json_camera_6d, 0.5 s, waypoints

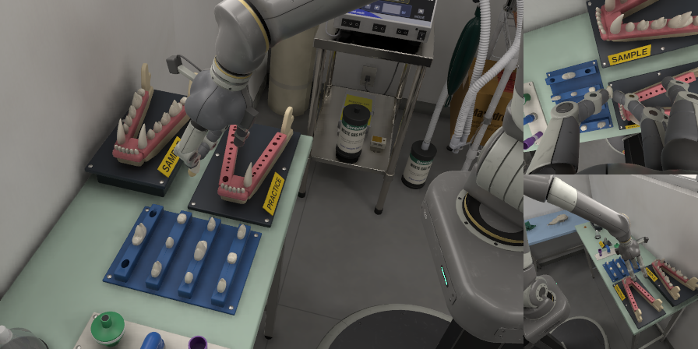R -111 -37 906, -35 61 71, 51 -51 69, 4, tips 0 -15 176, 30 94 176, 0 12 178, -30 94 176. Base. Camera 746, 5 -72 -70
{"arm": {"position": [-0.111, -0.037, 0.906], "rotation": [-0.788, -0.601, 0.133, 0.507, -0.512, 0.693], "gripper": 0.004, "thumb": [0.000, -0.015, 0.176], "index": [0.030, 0.094, 0.176], "middle": [0.000, 0.012, 0.178], "ring": [-0.030, 0.094, 0.176]}, "base": [0.000, 0.000, 0.000]}

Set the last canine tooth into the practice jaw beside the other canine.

{"arm": {"position": [-0.073, -0.049, 0.928], "rotation": [-0.125, -0.725, 0.677, 0.990, -0.045, 0.134], "gripper": 0.000, "thumb": [0.000, -0.005, 0.172], "index": [0.030, 0.094, 0.176], "middle": [0.000, -0.001, 0.172], "ring": [-0.030, 0.094, 0.176]}, "base": [0.000, 0.000, 0.000]}
